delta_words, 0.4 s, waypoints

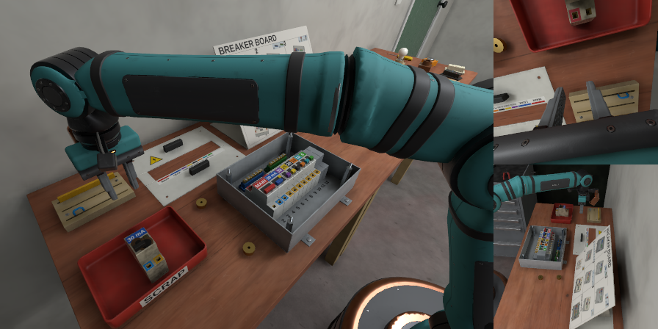R -245 380 355, 0 100 0, -72 0 -70, 34. Base. Camera 460, 2 66 75, 100 -3 0

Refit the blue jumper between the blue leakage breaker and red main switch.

R left 105 down 24 near 19 tipaway 0 B500500500
